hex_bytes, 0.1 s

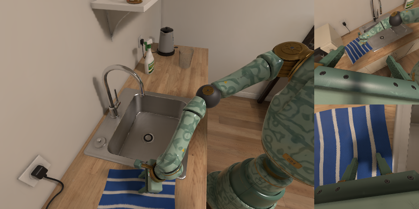R -61 678 202, -51 86 -3, -7 -1 100, 47. L 356 215 84, -73 55 41, 67 41 62, 110. Camera 1605, 0 71 70, 100 -1 0

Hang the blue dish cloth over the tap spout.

80080280A8008008009298007FF801800800800000
